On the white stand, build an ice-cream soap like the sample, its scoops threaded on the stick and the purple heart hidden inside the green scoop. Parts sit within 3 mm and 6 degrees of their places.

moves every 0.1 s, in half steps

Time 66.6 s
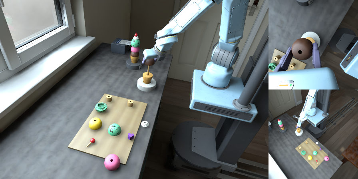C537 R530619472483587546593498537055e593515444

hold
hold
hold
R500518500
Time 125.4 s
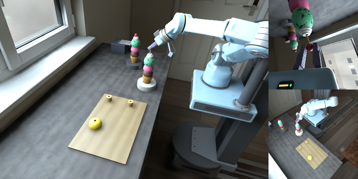C537 R521599467441575529445489417018e607552392

R500510500
hold
hold
hold
R501508498
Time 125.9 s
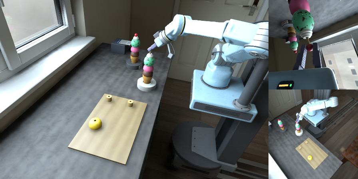C537 R521601467441575529445489417018e606552391

R501516498
R500520500
R500516500
R500510500
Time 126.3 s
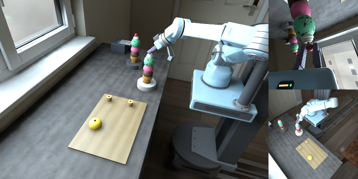C537 R522604467441575529445489417018e605554391

hold
hold
hold
R498498499500500500510
R498498499500500500507
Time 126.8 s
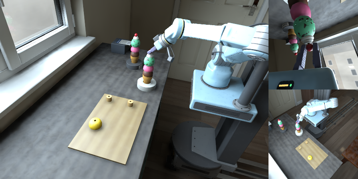C537 R521605467441575530445489417019e605554391

hold
hold
Re498506496
Re491524488
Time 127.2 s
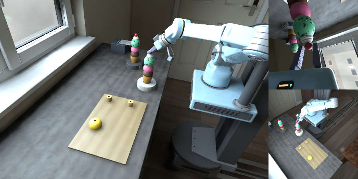C537 R521604467441575529445489417025e605554390

Re483542481
Re480552479
Re477554480
Re478554483
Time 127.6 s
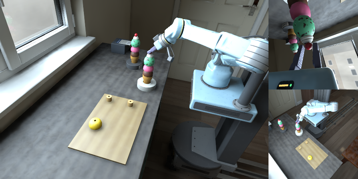C537 R521604467441575530445489417025e601565386

Re477554484
R500502500e476554486
R501500498500500500508e478548490
R498498496
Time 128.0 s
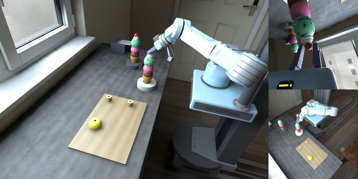C537 R521604467441575530445489418027e596576383

R496494491
R504480489e521480500
R519466488
R528452486
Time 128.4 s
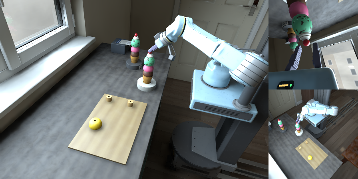C537 R523600465441575530445489417033e600574383

R535446483
R541438480
R545436477
R538448482
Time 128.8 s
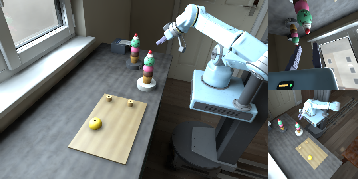C537 R531587460441575530445489417033e613566383

R525464489e530490501
R511484493
R504496498
hold
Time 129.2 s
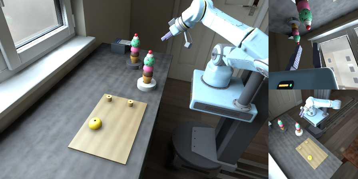C537 R535582459441575530445489417033e617565383

hold
hold
hold
hold
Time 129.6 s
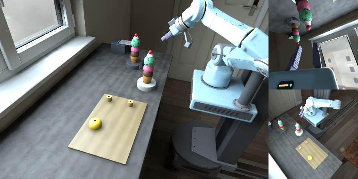C537 R535582459441575530445489417033e617565383

hold
hold
hold
hold
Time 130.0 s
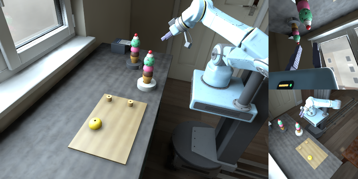C537 R535582459441575530445489417033e617565383

done
